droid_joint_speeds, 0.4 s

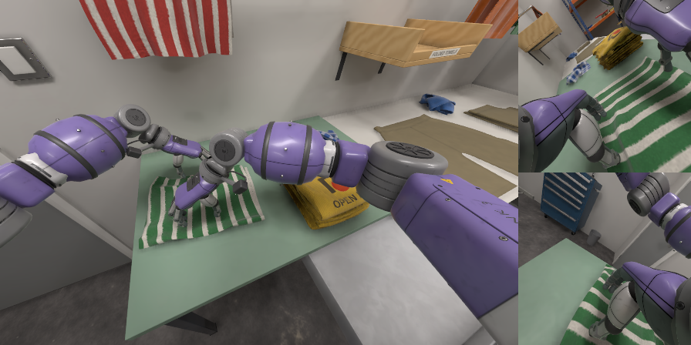R joints 106 10 -87 88 97 -58 -36, 424 153 846, -1 1 -100, -30 95 1, 68, tips 15 6 125, 21 88 125, 4 89 125, -13 89 122. L joints 96 45 -65 71 102 -68 -56, 594 208 843, 0 -1 -100, -31 95 -1, 69, tips 15 -5 125, 21 -88 125, 4 -89 126, -12 -89 122. Torso joints 366. Base. Head 0 45. Camera 186 0 1248, 71 0 -71, 0 -100 0

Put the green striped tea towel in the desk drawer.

[-0.02, -0.01, -0.01, 0.00, -0.02, 0.02, 0.00, 0.29, 0.000, 0.000, 0.000, 0.000, 0.000, 0.000, 0.000, 0.000, 0.000, 0.000, 0.000, 0.000, -0.03, -0.02, 0.00, -0.03, 0.00, 0.01, -0.05, 0.28, 0.000, 0.000, 0.000, 0.000, 0.000, 0.000, 0.000, 0.000, 0.000, 0.000, 0.000, 0.000, 0.000, 0.000, 0.000, 0.000, 0.00, 0.00]
